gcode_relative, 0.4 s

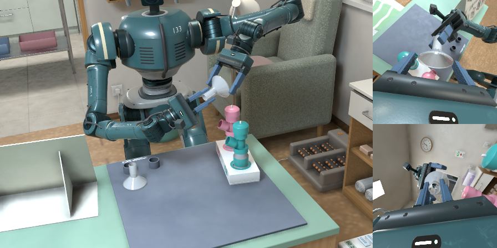R 486 63 1063, -8 92 38, 38 39 -84, 25. L 460 116 1074, 29 -62 -73, -91 -42 0, 94. Base. Camera 1798 -329 1673, -86 21 -46, 26 96 -6

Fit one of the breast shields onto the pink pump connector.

T1 G91 G1 X0.0 Y0.0 Z0.0 A0.0 B0.0 C0.0 S12.4
T2 G91 G1 X1.5 Y-2.6 Z-2.7
